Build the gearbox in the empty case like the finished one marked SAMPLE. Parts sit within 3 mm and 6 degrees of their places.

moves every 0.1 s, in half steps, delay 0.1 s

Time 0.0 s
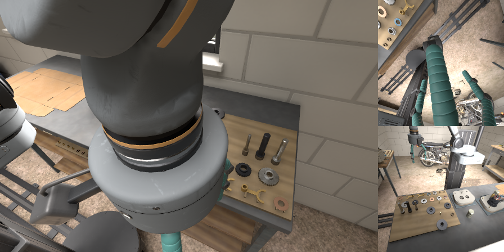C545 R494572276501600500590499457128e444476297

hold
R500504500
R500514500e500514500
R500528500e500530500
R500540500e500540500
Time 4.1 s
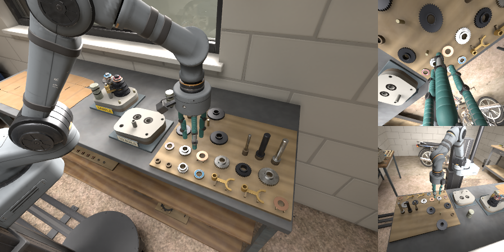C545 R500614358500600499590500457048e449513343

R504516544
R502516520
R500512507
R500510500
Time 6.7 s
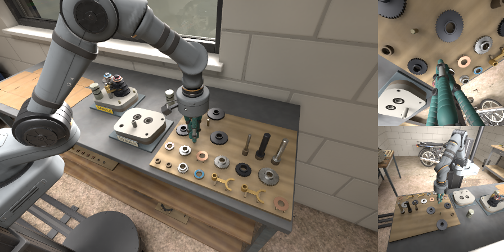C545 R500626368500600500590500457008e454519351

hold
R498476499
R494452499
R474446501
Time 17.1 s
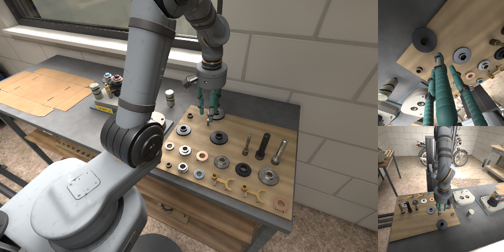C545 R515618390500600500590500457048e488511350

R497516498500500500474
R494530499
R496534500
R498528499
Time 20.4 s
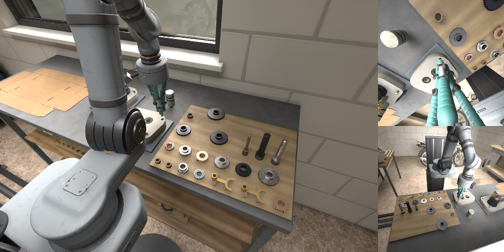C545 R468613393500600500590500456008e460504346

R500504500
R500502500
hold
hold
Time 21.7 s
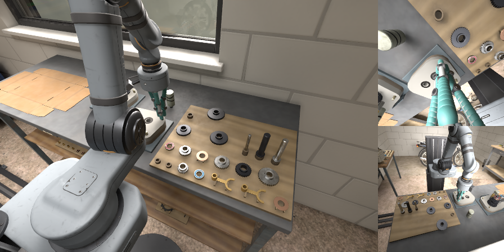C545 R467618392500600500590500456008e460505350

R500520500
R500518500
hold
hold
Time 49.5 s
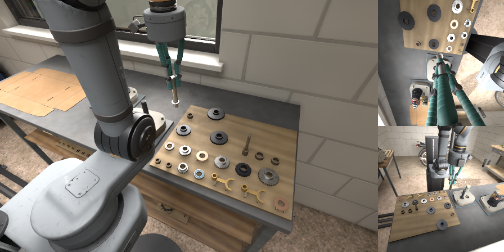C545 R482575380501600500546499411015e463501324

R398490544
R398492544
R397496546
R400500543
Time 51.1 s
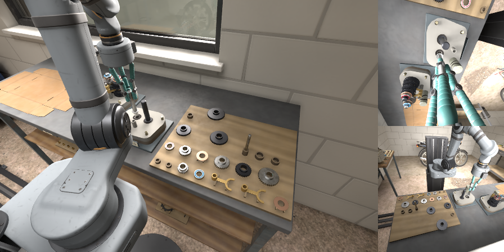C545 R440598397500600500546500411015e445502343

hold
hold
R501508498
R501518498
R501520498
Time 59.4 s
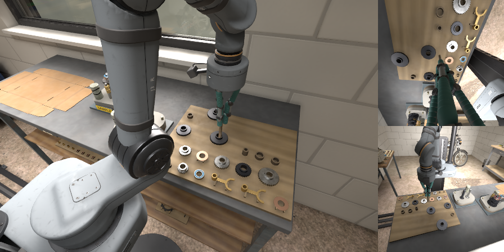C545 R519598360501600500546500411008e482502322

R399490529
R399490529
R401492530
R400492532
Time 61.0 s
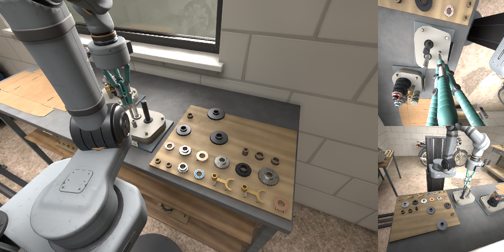C545 R441593383500600500546500411008e446501328

R500506500
R501502498
hold
R500502500
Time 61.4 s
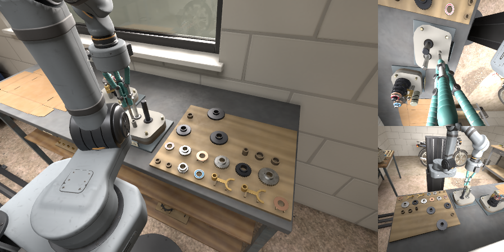C545 R441595383500600500546500411008e446501328

hold
R500500500
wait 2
R501506498
R501514498
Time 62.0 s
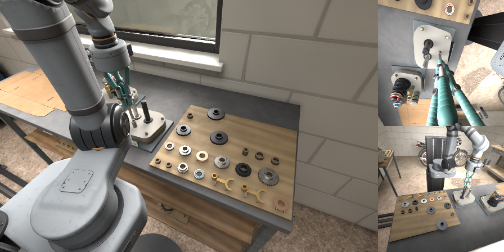C545 R441595383500600500546500411008e446501328

R501516498
R498514499
R500508500
hold
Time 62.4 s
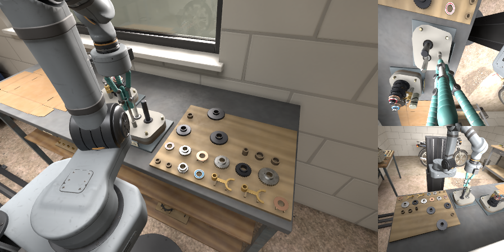C545 R441598383500600500546500411008e446501329

hold
hold
R500522500
R500544500
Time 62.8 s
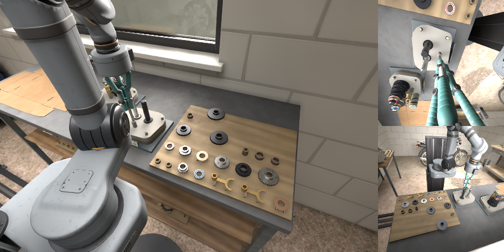C545 R441599383500600500546500411008e446501329

R500546500
R500534500
R500526500
R501520498
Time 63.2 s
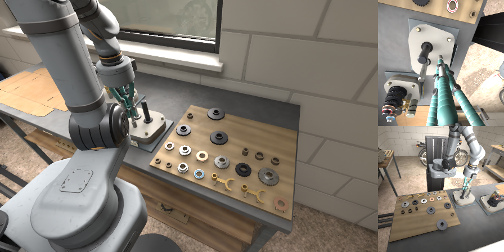C545 R441608383500600500546500411008e445501334

R500510500
hold
hold
R500502500500500500510
hold
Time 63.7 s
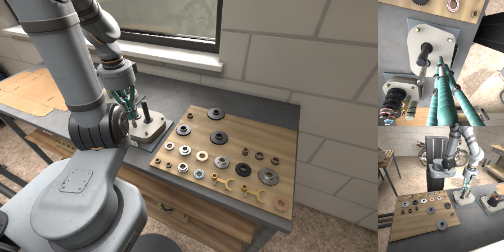C545 R441610383500600500546500411008e445501336

hold
hold
hold
hold
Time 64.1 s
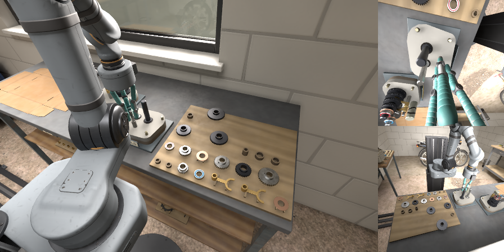C545 R441610383500600500546500411018e445501336

hold
hold
hold
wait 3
R500474500
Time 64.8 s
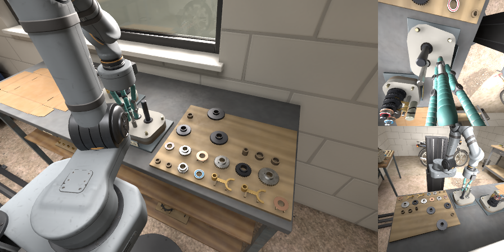C545 R441610383500600500546500411018e445501336

R500446500
R502424501
R508420502498500499535
R529440510
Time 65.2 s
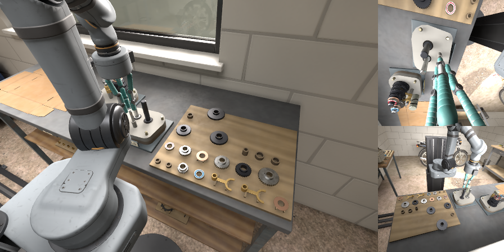C545 R442598383500600501546501411018e446501330

R553468517
R580490522
R596506526
R602516527
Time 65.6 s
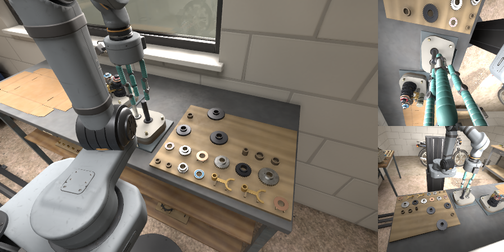C545 R455592387500600500546500411046e450501330

R601522529
R599530528
R598536527
R596540526
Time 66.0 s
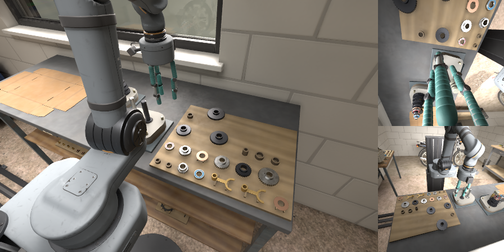C545 R477597393500600499546499411053e460502340

R596542526503500499500
R596542526
R596540526
R595540528
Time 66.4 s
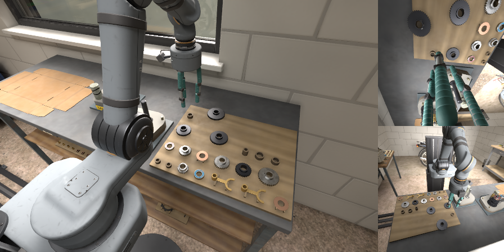C545 R497606399500600499546499411053e473507350

R595542528
R592540529
R584538526
R562534518
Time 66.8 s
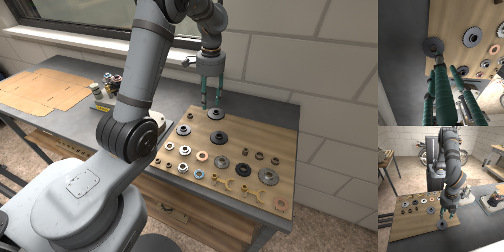C545 R518615405500600499546499411053e487516359

R536530510
R515520506
R504512505
R501508503
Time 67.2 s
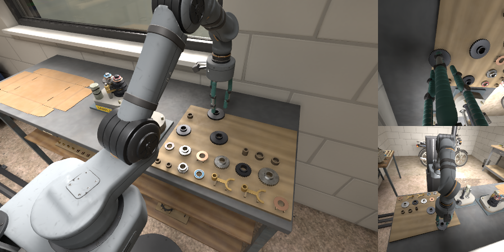C545 R525621407500600500546500411053e494522363

R499504502500500500500
hold
R500500500
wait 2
R497514501500500500488
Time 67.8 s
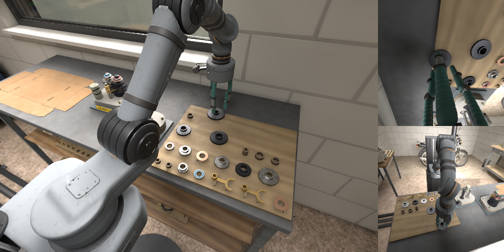C545 R525621407500600500546500411053e495522363

R496526502
R497528501
R498522499
R498516499
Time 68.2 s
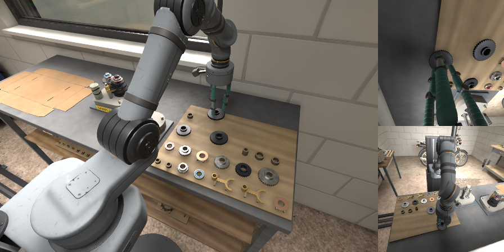C545 R525626407500600500546500411041e495524365

R500510500
hold
hold
R500500500500500500477
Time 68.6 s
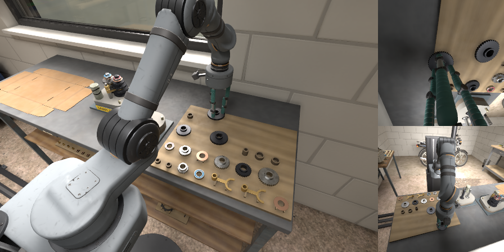C545 R524628407500600500546500411041e496525365

hold
hold
hold
hold
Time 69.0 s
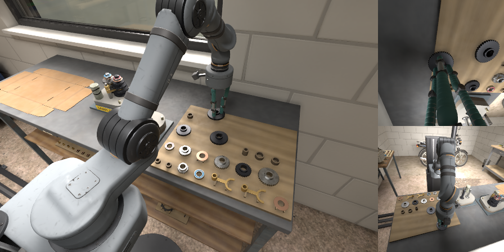C545 R524628407500600500546500411029e496525365

hold
hold
hold
hold
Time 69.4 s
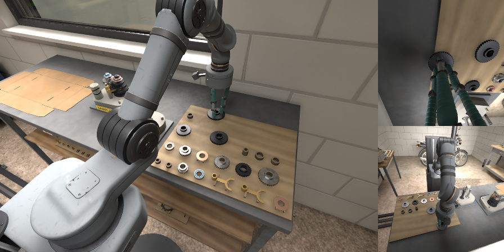C545 R524628407500600500546500411028e496525365

hold
R496476500
R486452496
R460440493
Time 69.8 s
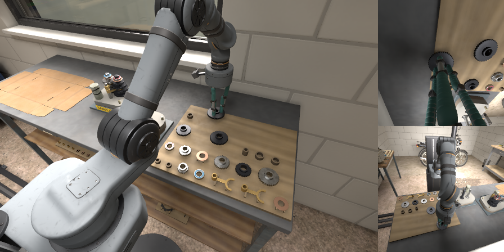C545 R524625407500600500546500411028e495524365

R435440488
R419444485500500500500
R410448480
R408452479
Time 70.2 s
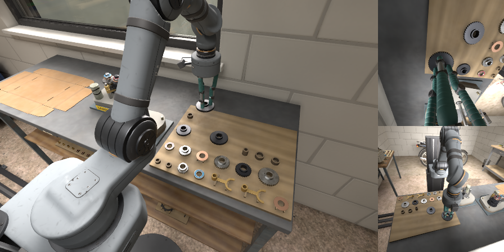C545 R509613404501600501546500411028e485514359

R407452480
R407452480
R407452480
R409452481
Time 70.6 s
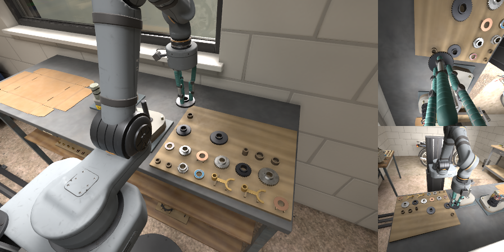C545 R489603399500600501546500411028e471506350

R408452483
R406452482
R404456481
R409466481
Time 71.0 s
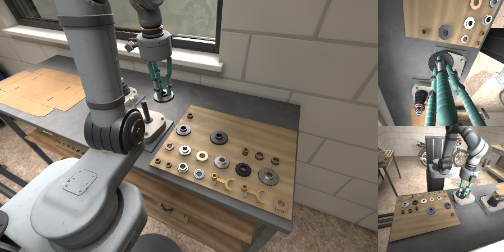C545 R470593395500600501546500411028e459502341

R417478484e471496474
R442494489
R466506491
R486510496
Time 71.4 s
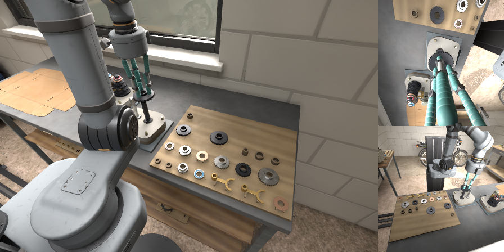C545 R454590392500600500546500411028e452501335

R494510499500500500500
hold
R500502500
hold
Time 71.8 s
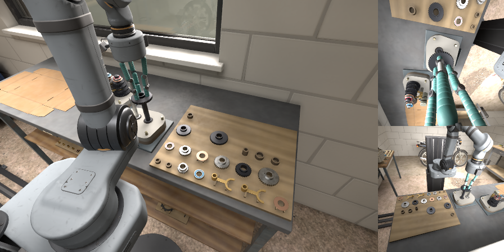C545 R453592391500600500546500411028e451501335

hold
R500500500
hold
hold
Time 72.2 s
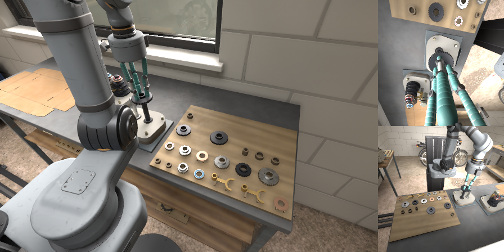C545 R453592391500600500546500411028e451501335

hold
R501506498
R501514498
R501514498
R500512500
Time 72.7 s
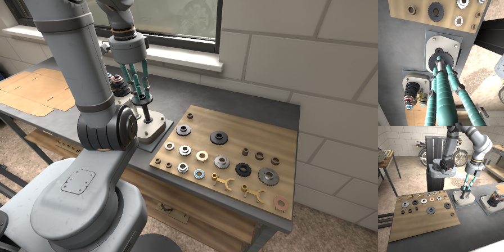C545 R453594391500600500546500411028e451501336

hold
hold
hold
hold
R500518500
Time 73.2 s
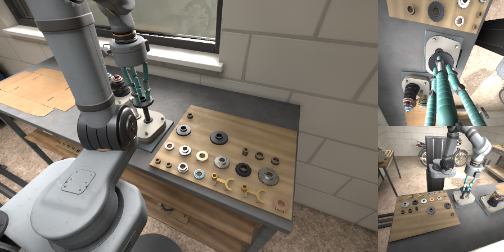C545 R453596391500600500546500411028e451501336

R500542500
R500558500
R500560500
R499558497
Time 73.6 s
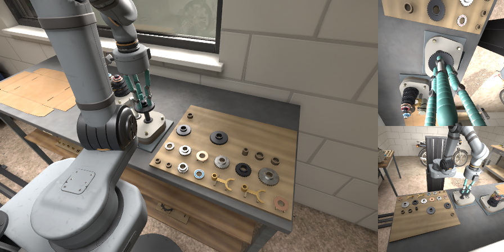C545 R453604391500600500546500411028e451502340

R499550497
R498536499
R500524500
R500516500
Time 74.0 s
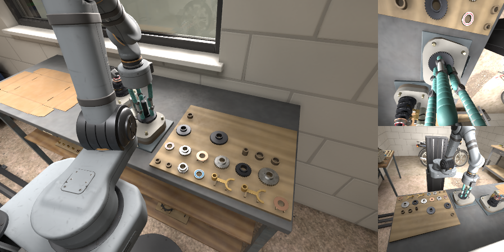C545 R453615391500600500546500411028e451503347

R500512500500500500510
R500504500500500500509
hold
hold
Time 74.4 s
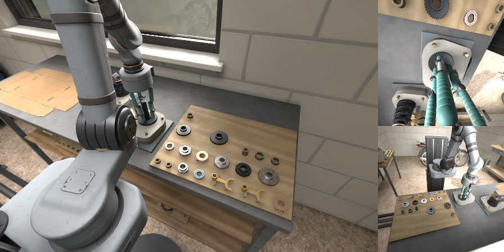C545 R453618391500600500546500411032e451504349

hold
hold
R500482500
R500460500
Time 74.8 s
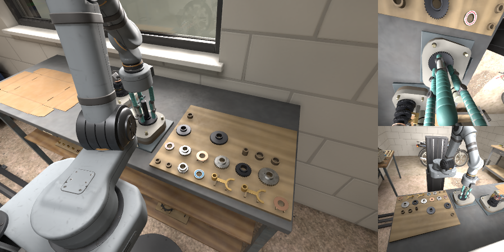C545 R453617391500600500546500411037e451504349

R500438500
R500424500
R500418500
R500420500
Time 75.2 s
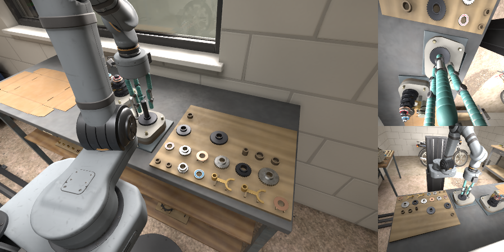C545 R453603391500600501546501411037e451502340

R500436500
R500456500
R500480500
hold
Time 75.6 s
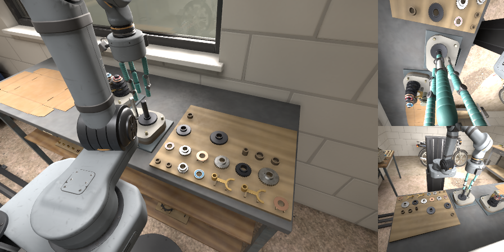C545 R453591391500600501546501411037e451501334

hold
hold
hold
B500503500
B500511500
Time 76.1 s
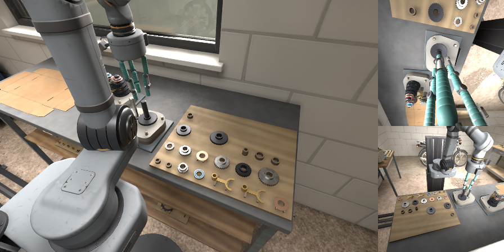C545 R453591391500600500546500411037e451501335

R499500502 B499523500
B499535500
B500545500
B500553500
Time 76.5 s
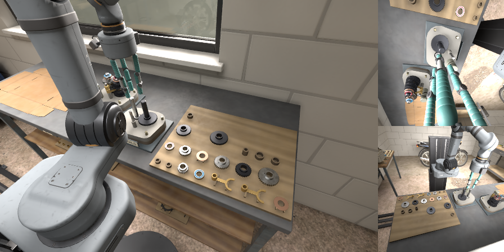C545 R443590396500600500546500411037e443501338

B500559500
B500563500
B499565500
B499564500
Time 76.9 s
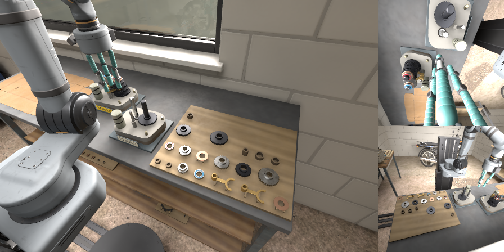C545 R419591407500600500546500411037e420501349

B500561500
B500556500
B500549500
B500540500
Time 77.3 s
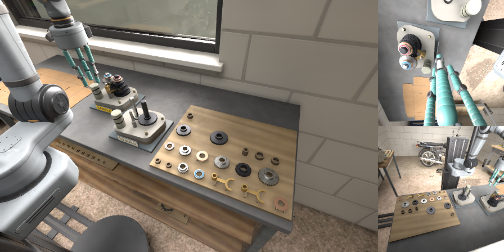C545 R395591419500600500546500411037e396501361

B499529500
B500518500
hold
hold
